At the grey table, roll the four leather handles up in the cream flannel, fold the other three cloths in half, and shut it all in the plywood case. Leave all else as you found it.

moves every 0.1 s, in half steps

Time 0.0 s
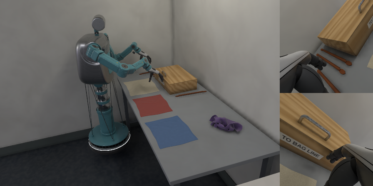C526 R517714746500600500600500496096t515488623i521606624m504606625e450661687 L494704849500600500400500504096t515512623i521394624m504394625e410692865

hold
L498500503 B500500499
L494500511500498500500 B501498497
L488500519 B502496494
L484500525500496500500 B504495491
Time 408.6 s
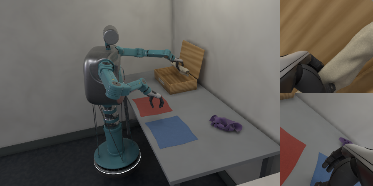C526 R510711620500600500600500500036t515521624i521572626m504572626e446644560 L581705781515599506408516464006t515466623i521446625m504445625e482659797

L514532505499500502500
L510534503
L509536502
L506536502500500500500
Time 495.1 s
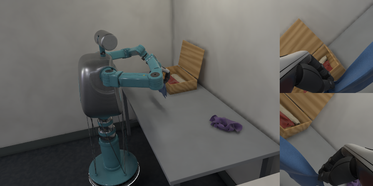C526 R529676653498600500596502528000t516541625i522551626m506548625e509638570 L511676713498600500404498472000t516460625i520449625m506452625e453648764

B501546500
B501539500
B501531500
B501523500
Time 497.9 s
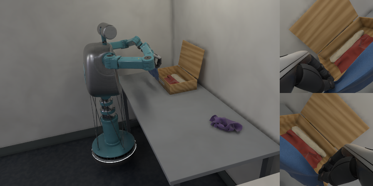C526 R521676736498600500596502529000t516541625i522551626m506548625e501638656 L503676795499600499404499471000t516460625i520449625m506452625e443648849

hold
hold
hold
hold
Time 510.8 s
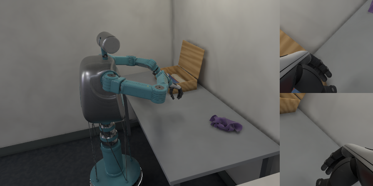C526 R547701628500600500597500523021t515529624i521565625m504565625e511651550 L533701689500600500403500477021t515471624i521436625m504435625e463659741

B501495500
B503489499
B505479498
B507469497
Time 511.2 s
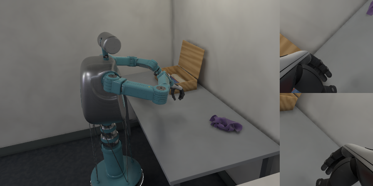C526 R550701623500600500597500522021t515529624i521565625m504565625e514651546 L536701683500600500403500477021t515471624i521436625m504435625e466659737

B509460496
B510453495
B512447494
B513443494
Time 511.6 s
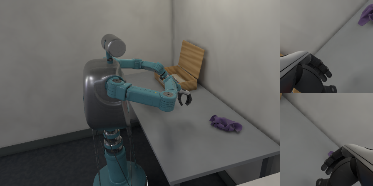C526 R560701600500600500598500521021t515529624i521565625m504565625e522651525 L547701661500600500402500479021t515471624i521436625m504435625e477659717

B514439494
B514436494
B514435494
B514436493
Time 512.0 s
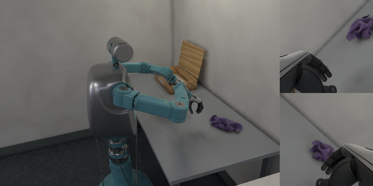C526 R572701570500600500598500519021t515529624i521565625m504565625e532651497 L561701631500600500402500481021t515471624i521436625m504435625e491659689

B514438493
B514442494
B513446495
B511452495
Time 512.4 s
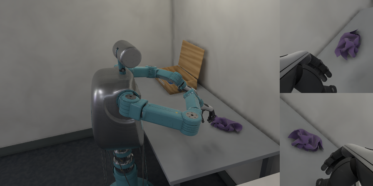C526 R583701544500600500599500517021t515529624i521565625m504565625e542651470 L573701605500600500402500483021t515471624i521436625m504435625e504659663

B509459496
B507467497
B506475497
B504484498
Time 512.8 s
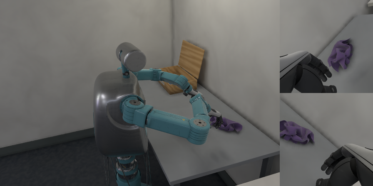C526 R588701529500600500599500516021t515529624i521565625m504565625e547651454 L578701590500600500401500484021t515471624i521436625m504435625e512659648

B502493499
hold
hold
hold
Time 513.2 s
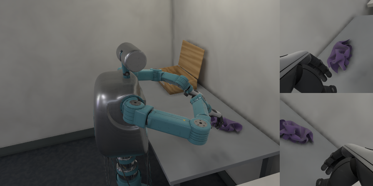C526 R589701529500600500599500516021t515529624i521565625m504565625e548651453 L579701590500600500401500484021t515471624i521436625m504435625e513659646

hold
hold
R499510502e496542502 L500510500e498536493
R502528501e491592506 L500528500e495582484
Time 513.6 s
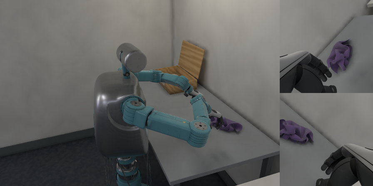C526 R589702529500600500599500516021t515529624i521565625m504565625e547654453 L579702590500600500401500484021t515471624i521436625m504435625e513662646

R503546500e487622510 L500546500e493608480
R501550498e486622515 L502550501e494610475
R498546499e487614518 L500546500e495604474
R500534500e489604522 L500534500e500592473
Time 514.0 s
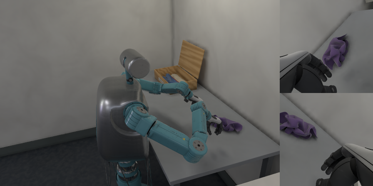C526 R589712528500600500599500516021t515529624i521565625m504565625e545679455 L579713590500600500401500484021t515471624i521436625m504435625e511685641

R500516500e486580525 L500516500e499570472
Re488544519 Le497538478
hold
hold
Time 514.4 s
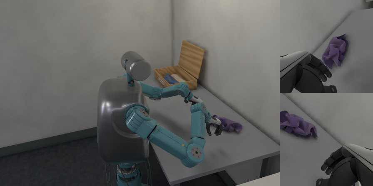C526 R589713528500600500599500516021t515529624i521565625m504565625e543690459 L579713590500600500401500484021t515471624i521436625m504435625e511694637

L500502500
hold
R503500502501500498500t500496500i500505500m500504500 L503500502t500502500i500498500m500499500
R518502513502498494500 L521500508500502500500
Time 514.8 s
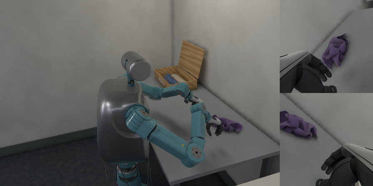C526 R590713529501600501599499516025t515527624i521567625m504567625e542690459 L580713590500600500401500484022t515472624i521435625m504435625e511694637

R535506524502496487500 L540500517
R552506534503494482500 L556498522500504497500
R561506538504494478500 L567498528500504497500
R563508542505494476500 L570498530500504497500
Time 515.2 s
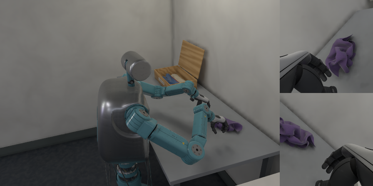C526 R601715536514599503597485520029t515525624i521569625m504569625e544690464 L592713595501600500401501486024t515473624i521434625m504434625e514691636

R562510541506492475500 L570498530500504497500
R563508542506492475500 L570498530500506497500
R563510542507492478500 L570498530501506496500
R563510542507494478500 L570496530501504496500
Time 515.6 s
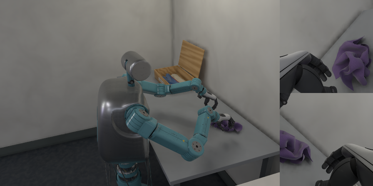C526 R615716546530595508592469524030t515525624i521569625m504569625e545691470 L607713602502600500400502490024t515473624i521434625m504434625e519686633

R560508537505494476500e506498532 L565496526501504498500
R546506529504494481500 L550498520501504498500
R528504519504496488500 L532500514
R513502510 L515500506
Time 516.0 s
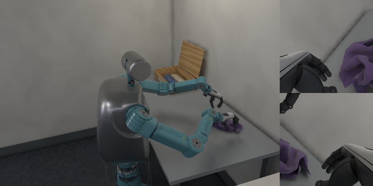C526 R624717551540591512587459526029t515525624i521569625m504569625e546691476 L616712606502600501400502492024t515473624i521434625m504434625e524681629

R503500502
hold
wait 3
L499500502
R499500502
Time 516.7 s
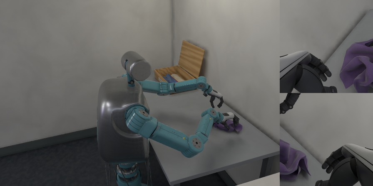C526 R624717551540591512587458526029t515525624i521569625m504569625e546691477 L616712606503600501400503492024t515473624i521434625m504434625e524681629

L499500502
hold
hold
R507504508500504497500 L508510499
R511510516501508496500 L518520496499502502500
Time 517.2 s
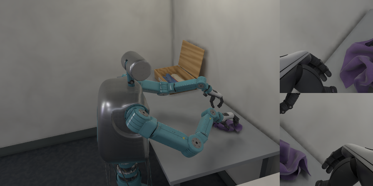C526 R625718552541590511587457525029t515525624i521569625m504569625e545691478 L617713606503600501400503492024t515473624i521434625m504434625e524681629

R514514525502510494500 L525528494499504504500
R517516528502512491500 L530532490499504504500
R518518529502514491500 L533536490499502504500
R520522527502514491500 L529538492500502503500
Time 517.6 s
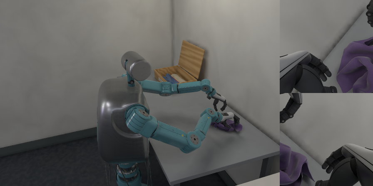C526 R628721558546588509587453517030t515525624i521569625m504569625e544692487 L623720604499600500400499495024t515473624i521434625m504434625e529678621

R520528523 L519542492500502503500
R521534518501504496500 L510544493
R523538512 L505548494
R521540508e500484533 L502548497
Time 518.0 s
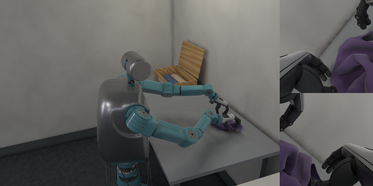C526 R633728561549587507586450513030t515525624i521569625m504569625e543691497 L625729603498600500400498496024t515473624i521434625m504434625e531678615

R516532505e505482524 L501538498
R513520500e504486515 L500524500
L500512500
hold
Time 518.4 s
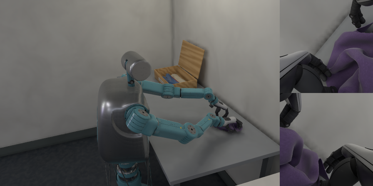C526 R636733562550586507586450513029t515525624i521569625m504569625e544689501 L626735602498600500400498496024t515473624i521434625m504434625e531679612

hold
hold
hold
Rt500504500i500497500m500496500
Rt500506500i500496500m500495500
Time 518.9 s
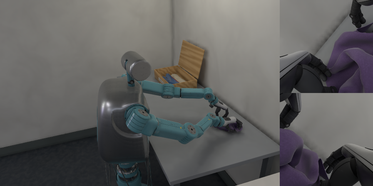C526 R636733562550586507586450513026t515526624i521568625m504567625e544689501 L626735602498600500400498496024t515473624i521434625m504434625e531679612

Ri500496500m500495500
Rt500505500i500496500m500495500
Rt500504500i500496500m500495500
Rt500504500i500496500m500495500
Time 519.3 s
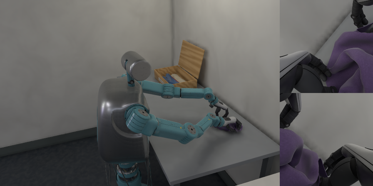C526 R636733562550587507586450513014t515533624i521563625m504561626e544689501 L626735602498600500400498496024t515473624i521434625m504434625e531679612

Rt500504500i500496500m500494500
Rt500504500i500496500m500494500
Rt500504500i500495500m500494500
Rt500504500i500495500m500494500
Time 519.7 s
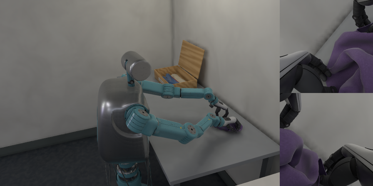C526 R636733562550587507586450513004t515537624i521558625m504554626e544689501 L626735602498600500400498496024t515473624i521434625m504434625e531679612

Rt500504500i500495500
Rt500504500i500495500m500494500
Rt500505500i500495500m500495500
Rt500507499i500494499m500495499
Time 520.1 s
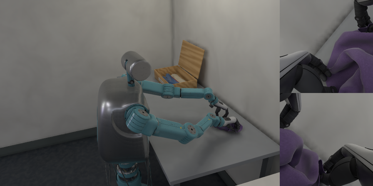C526 R636733562550586507586450513000t515538626i521554626m504550627e544689501 L626735602498600500400498496024t515473624i521434625m504434625e531679612

Rt500504499i500493498
R500502500t500505498i500495498
Rt502516494i499489496m501493496
Rt503527489i498484493m501490494
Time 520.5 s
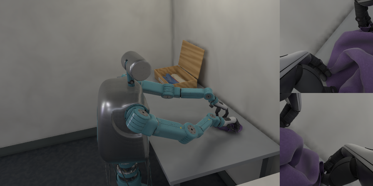C526 R636733562550587507586450513000t514538625i522553626m504549626e544689501 L626735602498600500400498496024t515473624i521434625m504434625e531679612

Rt504533485i498480491m501488493
hold
hold
Ri499481491
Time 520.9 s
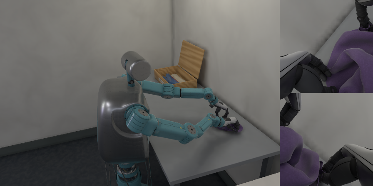C526 R636733562550586508585450513000t515539625i520551625m508549626e544689501 L626735602498600500400498496024t515473624i521434625m504434625e531679612

Rm498488493
hold
hold
hold
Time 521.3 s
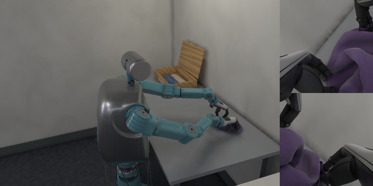C526 R636733562550587507586450513000t514541625i521550625m502546625e544689501 L626735602498600500400498496024t515473624i521434625m504434625e531679612

hold
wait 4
L500504500
L500506500
L498508499
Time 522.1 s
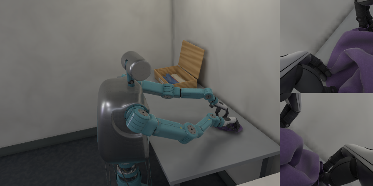C526 R636733562550586507586450513000t514541625i521550625m502546625e544689501 L626735602498600500400498496024t515473624i521434625m504434625e531679612

R500500500 L497510500m500499501
hold
L499510502
Li500499501
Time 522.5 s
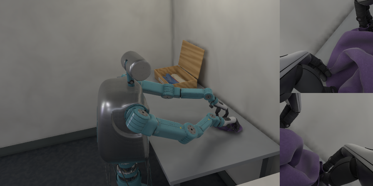C526 R636733562550586507586450513000t514541625i521550625m502546625e544689501 L626735602499600500400499496023t515473624i521435625m504435625e531679612

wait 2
Lm500498501
Li500499500m500499501
Lt500496500i500504500m500504500
L496512502
Li500504500m500504500
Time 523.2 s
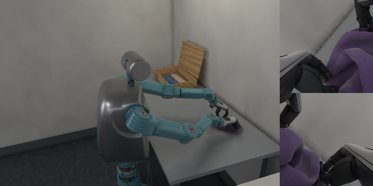C526 R636733562550586507586450513000t514541625i521550625m502546625e544689501 L626735602499600500400499496017t515470624i521438625m504438625e531679612

Lt500497500i500505500m500504500
Lt500497500m500504500
Lt500496500i500504500m500504500
L496510502t500496500i500505500m500504500
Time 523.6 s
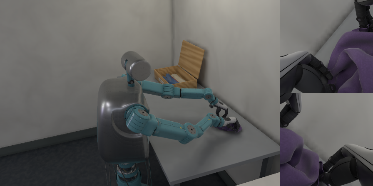C526 R636733562550586507586450513000t514541625i521550625m502546625e544689501 L626735602499600500400499496009t515467624i521443625m504443625e531679612

Lt500496500m500504500
Lt500496500i500505500m500504500
Lt500496500i500505500m500504501
Lt500496500i500505500m500504501
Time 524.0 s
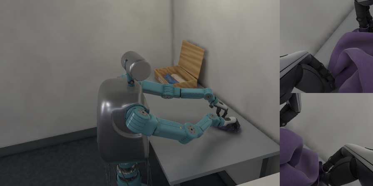C526 R636733562550586507586450513000t514541625i521550625m502546625e544689501 L626735602499600500400499496000t515463624i521448626m504448625e531679612

Lt500495500i500505499m500504500
L497512500t500495500i500504499m500505500
Lt500495500
Lt500494499
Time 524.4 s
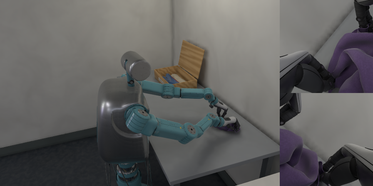C526 R636733562550586507586450513000t514541625i521550625m502546625e544689501 L626735602499600500400499496000t515461625i521451625m504453625e531679612

L498510503t500493499
Lt500492499
Lt500495499
Lt502485494i499509496m501505497
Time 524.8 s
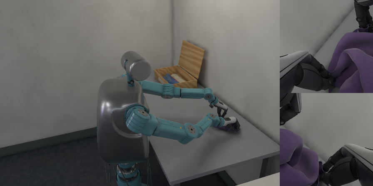C526 R636733562550586507586450513000t514541625i521550625m502546625e544689501 L626735602499600500400499496000t515459626i521450625m504453626e531679612

Lt503475488i498517492m501508495
Lt504469485i497520490m501510494
Lt505471486
L499510502
hold
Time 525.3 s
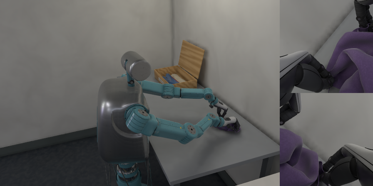C526 R636733562550586507586450513000t514541625i521550625m502546625e544689501 L626735602499600500400498496000t513455624i522452625m504455624e531679612

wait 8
L497512500
hold
Lt505474487
hold
hold
R500492500499498502500 L496498502500502500500
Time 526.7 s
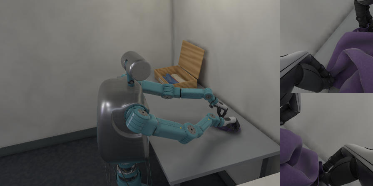C526 R635733562550587507586450513000t514541625i521550625m502546625e544689501 L626735602499600500400499496000t514455624i522452625m504455624e531679612

R498480499499498504500 L494482501
R496466495499496504500 L492464501501504498500
R492458494500494507500 L487452500501506496500
R492454491498492509500 L483448500500506497500
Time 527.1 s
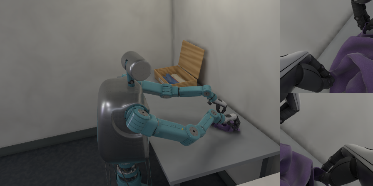C526 R634725561545589508587454516000t514541625i521550625m502546625e546688496 L624727602501600500400501499000t514455624i522452625m504455624e529681618

R492454491497492510500 L483448500500506497500
R490452490497492510500 L481450498500506497500
R489450492497492510500 L480450500500506497500t501502501i499498500m500495501
R487452490497492510500e518472473 L480450500500506497500
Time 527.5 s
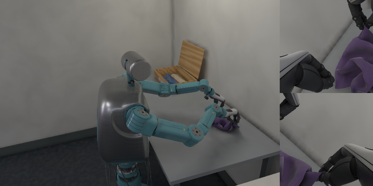C526 R632715559538592509589461522000t514541625i521550625m502546625e549685490 L620716602503600500400503503000t514456624i522449626m504453624e526682625

R486452492498492513500 L478450499500506497500t501501500i499500500
R483452490498492513500 L477452498500506497500t501490496i499508497m500500499
R480452490497492510500 L475452496t501493497i500507498
R479452492497494510500 L474454495498504499500t500498499i500503499m499498501
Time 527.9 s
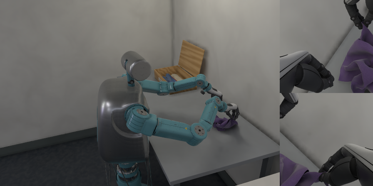C526 R628705557530595509591468528000t514541624i521550625m502546625e552679484 L615706602505600500400505507000t515455624i522448626m504452624e524681630

R477454490496496512500 L474454495498504499500t500501499i500502499
R476454492496496512500 L472454494500504500500i500501499
R474454491497496510500 L472454494501504498500t500500499m500498501
R476454489497496510500 L472454494501504498500t501498499i500499500e494486521
